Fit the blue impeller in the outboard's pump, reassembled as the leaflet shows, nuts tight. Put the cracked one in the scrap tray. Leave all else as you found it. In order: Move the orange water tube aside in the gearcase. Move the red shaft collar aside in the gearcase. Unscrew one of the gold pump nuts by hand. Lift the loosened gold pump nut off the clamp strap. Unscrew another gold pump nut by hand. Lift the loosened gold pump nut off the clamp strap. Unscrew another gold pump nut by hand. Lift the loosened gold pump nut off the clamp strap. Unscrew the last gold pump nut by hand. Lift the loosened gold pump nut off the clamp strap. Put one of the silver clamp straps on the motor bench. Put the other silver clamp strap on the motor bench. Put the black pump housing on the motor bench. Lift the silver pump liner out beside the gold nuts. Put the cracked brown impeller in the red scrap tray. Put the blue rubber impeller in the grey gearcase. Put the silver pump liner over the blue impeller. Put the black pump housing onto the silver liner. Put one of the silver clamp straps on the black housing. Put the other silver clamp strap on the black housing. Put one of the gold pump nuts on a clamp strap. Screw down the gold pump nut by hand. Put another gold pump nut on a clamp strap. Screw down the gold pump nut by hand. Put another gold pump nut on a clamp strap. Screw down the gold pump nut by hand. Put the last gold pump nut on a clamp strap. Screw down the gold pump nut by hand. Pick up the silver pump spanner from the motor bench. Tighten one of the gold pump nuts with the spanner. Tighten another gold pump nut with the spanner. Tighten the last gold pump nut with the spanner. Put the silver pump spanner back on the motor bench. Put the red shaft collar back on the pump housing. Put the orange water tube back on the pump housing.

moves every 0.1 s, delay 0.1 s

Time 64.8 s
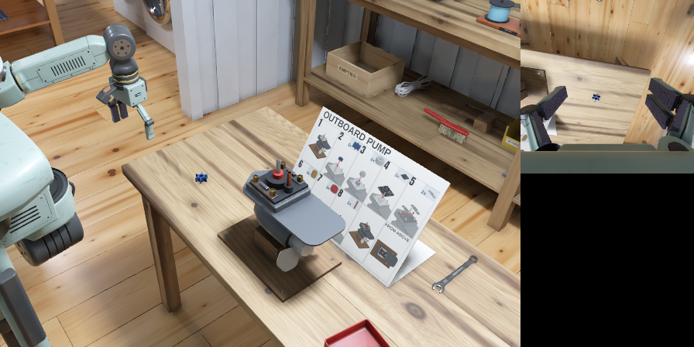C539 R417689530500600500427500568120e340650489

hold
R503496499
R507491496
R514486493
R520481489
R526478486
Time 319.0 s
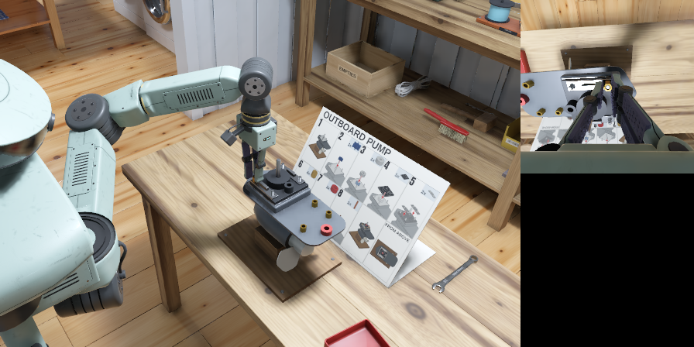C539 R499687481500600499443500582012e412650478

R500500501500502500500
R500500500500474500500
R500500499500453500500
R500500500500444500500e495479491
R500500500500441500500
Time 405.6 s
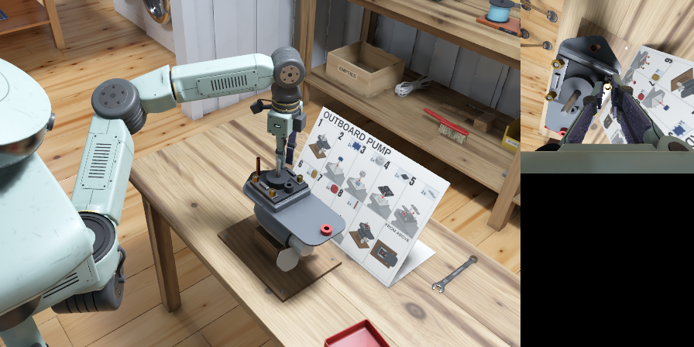C539 R515686494500600500545500589012e428639475

R500500501500558499500
R500500501500559499504
R501500501500559500500
R501500501500560500500
R501500501500554499510
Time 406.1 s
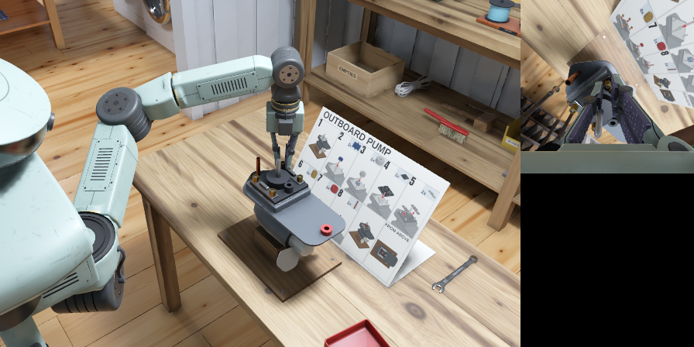C539 R515687494499600500599501489012e429646478

R501500500500531499507
R500501499500503500500e501503501
R500500500500473500500e500500500
R500500500500451500500
R500500500500444500500
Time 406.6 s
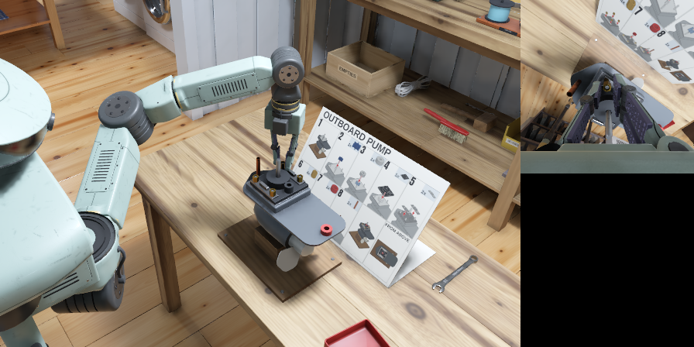C539 R515687494500600500598500479019e429649479

R500500499500441500500
R500499500500442500500
R500500500500441500500
R500500500500441500500
R500499500500446500489
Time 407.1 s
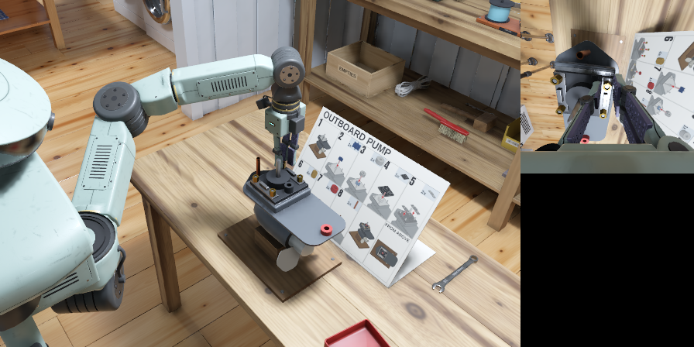C539 R515687494500600500562500578019e428642476

R500499500500470500500
R500500500500497500500
R500500500500526500500
R500500501500548500500
R500500501500557500500
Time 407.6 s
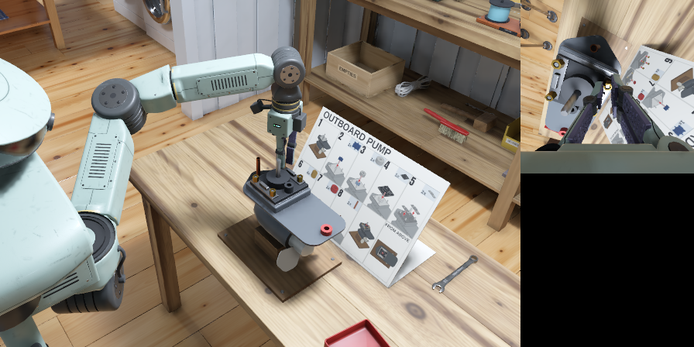C539 R515686494499600500554500584012e428639475

R500500501500558499495
R500500501500558499500
R501500501500560500500e503516506
R501500501500559500504
R501500500500555500500
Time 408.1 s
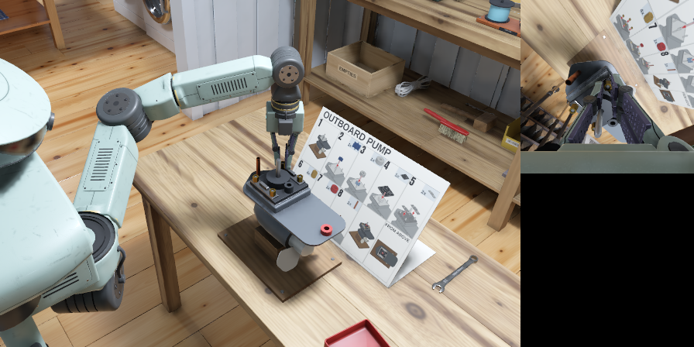C539 R515686494499600500599501490012e429647478

R501500500500534499500
R501500500500513499500
hold
hold
R501500500500499500500
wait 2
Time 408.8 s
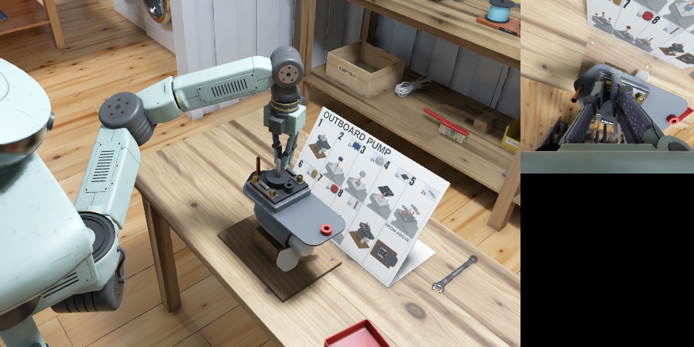C539 R515686494500600500587500450012e429650479

R501500500500497500510
R501500500500490500507
R501500500500471500500
R500500500500452500500
R499500499500443500500
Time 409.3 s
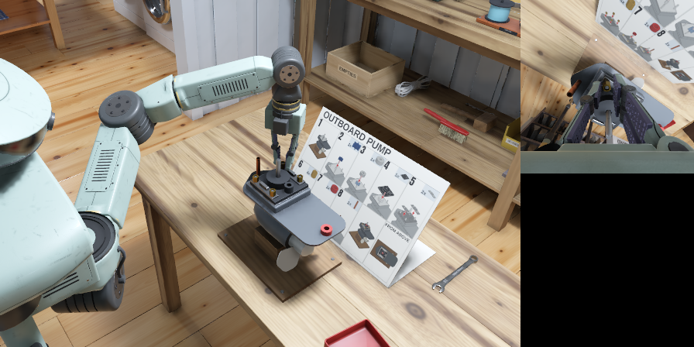C539 R515687494500600500595500469019e429649479

R500500499500441500500
R500500500500441500500
R500500500500442500500e498490496
R500500500500442500500
R500500500500446500489
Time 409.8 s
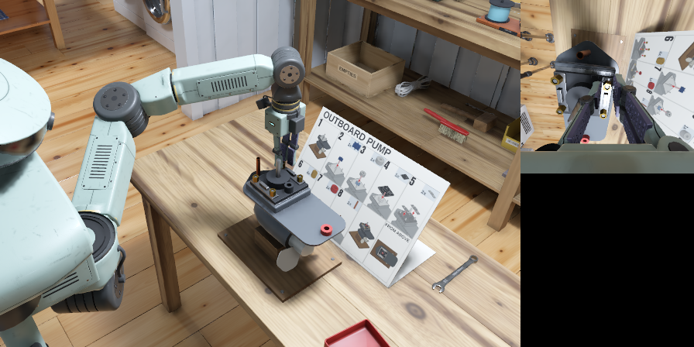C539 R515687494500600500563500578019e428642476

R500500500500469500500
R500499500500497500500
R500500501500527500500
R500500501500548500500
R500500501500558499495
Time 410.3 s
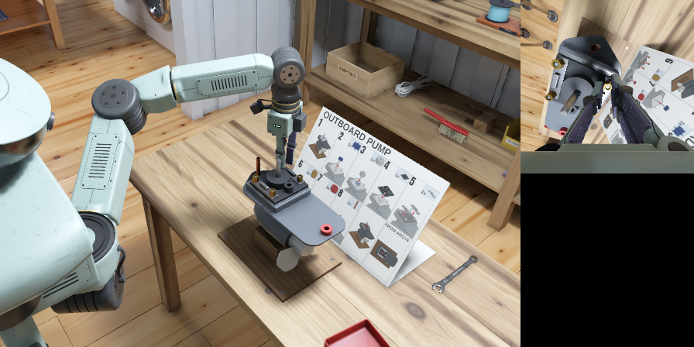C539 R515687494499600500553501585012e428640475

R500500501500559499504
R501500501500560500500
R501500501500559500500
R501500501500559499500e502515505
R501500501500554499510
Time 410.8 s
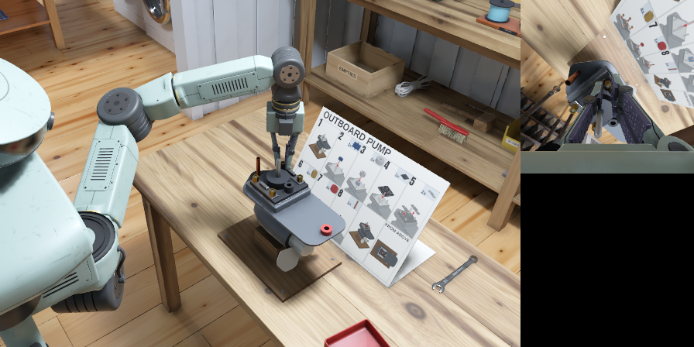C539 R515687494499600500599501489012e429646478

R501500500500530499507
R500500499500502500500
R500500500500474500500
R500500500500452500500
R500500500500442500500
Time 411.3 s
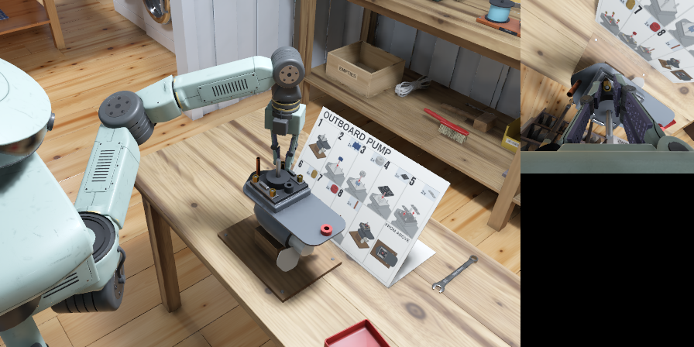C539 R515687494500600500598500479019e429649479

R500500500500442500500
R500499500500443500500
R500499500500442500500e498490496
R500500500500442500500
R500500500500446500489
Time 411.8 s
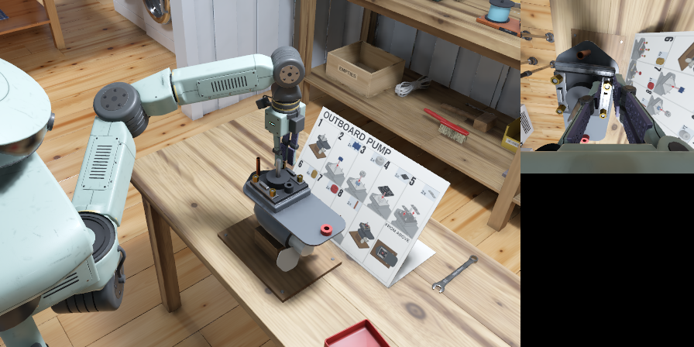C539 R515687494500600500563500578019e428642476

R500500500500469500500
R500500499500498500500
R500500500500526500500
R500500501500548500500
R500500501500557500500
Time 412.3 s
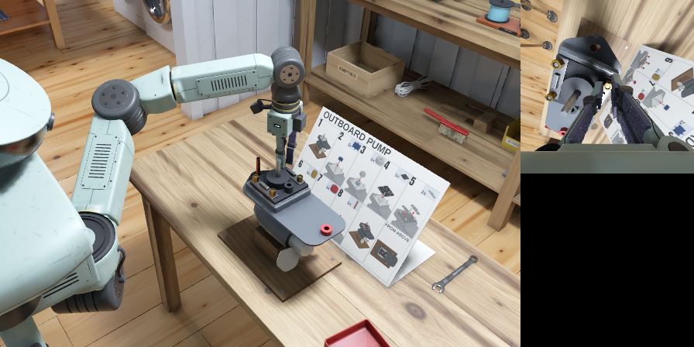C539 R515686494500600500554500584012e428640475

R500500501500558500495
R500500501500559499500
R500500501500559499500
R501500501500558500504
R501500501500555500500
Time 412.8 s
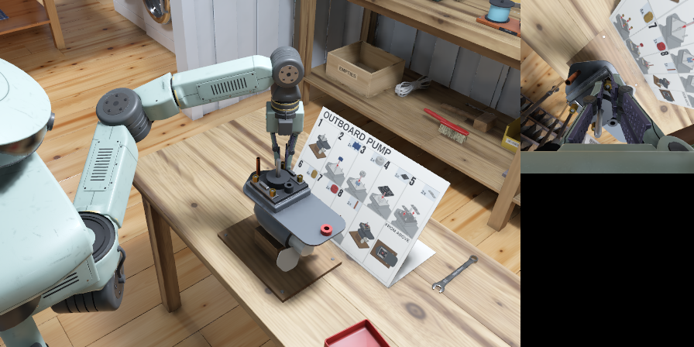C539 R515687494500600500600500490012e429647478

R501500500500535499500
R501500500500513499500
hold
hold
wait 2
R501500500500497500510
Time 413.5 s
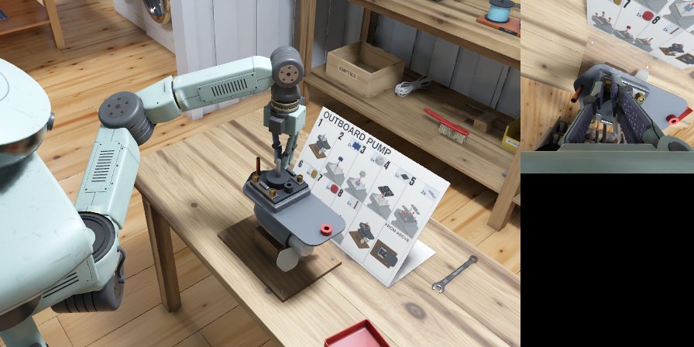C539 R515687494500600500587500450012e429649479

R501500500500490500507e500501500
R501500500500471500500
R500500500500452500500
R500500499500442500500
R500500499500441500500
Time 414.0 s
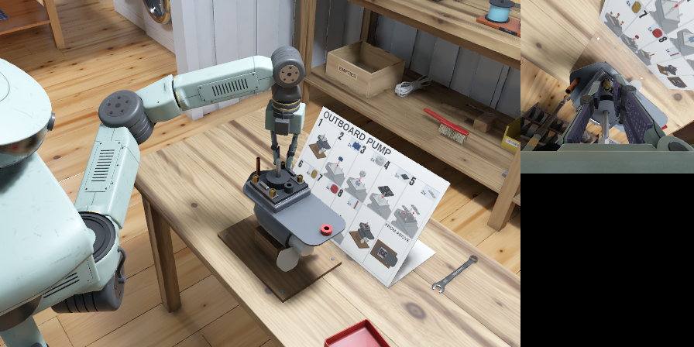C539 R515686494500600500599500489019e429648478

R500500500500441500500
R500500500500443500500e498490496
R500500500500441500500
R500499500500446500489
R500499500500469500500
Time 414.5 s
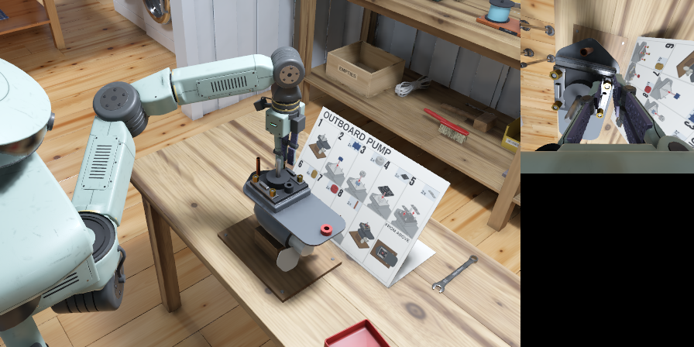C539 R515687494500600500554500584019e428641476

R500500500500498500500
R500501500500526500500
R500501501500548500500
R500501501500559500500
R500501501500560500495
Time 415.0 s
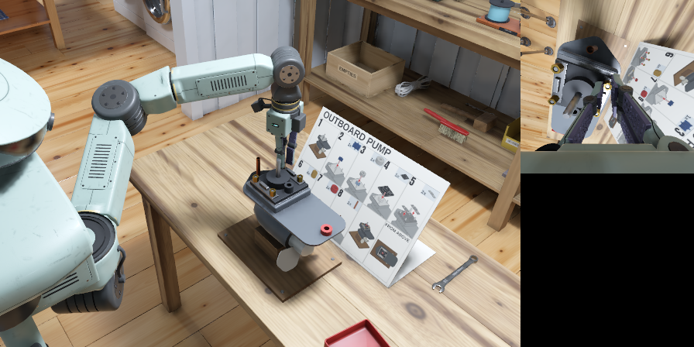C539 R515686494500600500562500579012e428641476

R500501501500559500500
R501501501500559500504e503517506
R501501501500560499500
R501501501500556499510
R501501501500531500507
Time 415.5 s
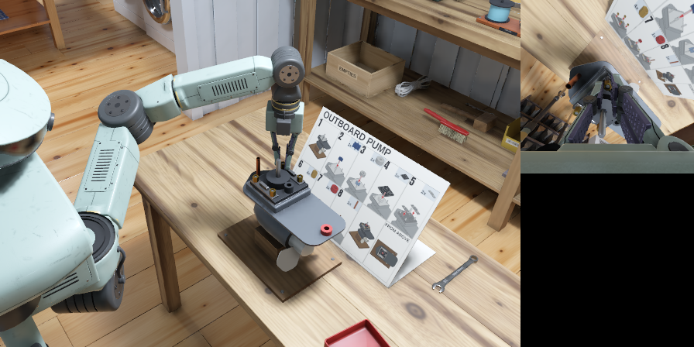C539 R515686494500600500598500479012e429649479

R500500500500504500500
R500500499500474500500
R500500500500452500500
R500499500500443500500
R500500500500442500500
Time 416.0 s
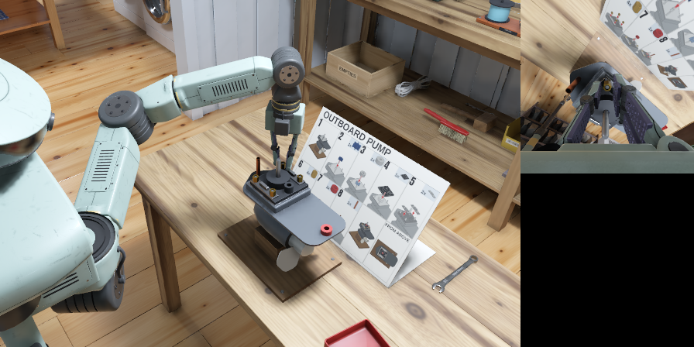C539 R515687494500600500599500490019e429648478

R500499500500441500500
R500500500500441500500
R500500500500441500500
R500500500500445500481e498491496
R500499500500469500500
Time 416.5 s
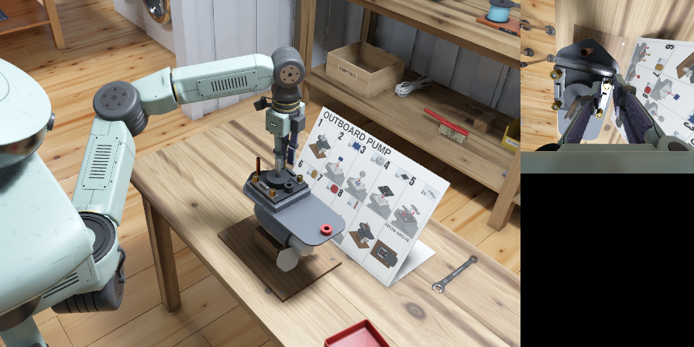C539 R515687494500600500563500578019e428641475

R500500500500497500500
R500500500500527500500
R500500501500549500500
R500500501500557499500
R500500501500558499500
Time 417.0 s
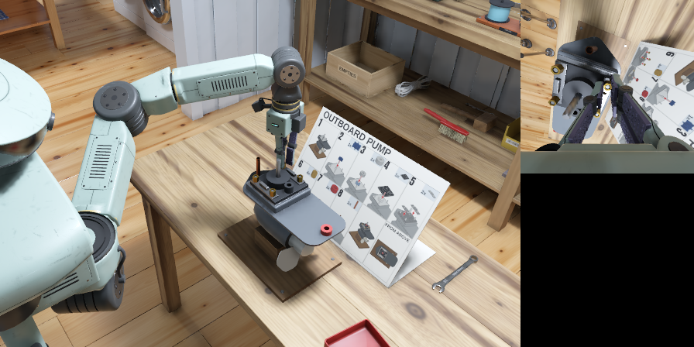C539 R515687494499600500563501578012e428642476

R501500501500559499500
R501500501500559500500
R501500501500559499500
R501500500500555499500
R501500500500534499500
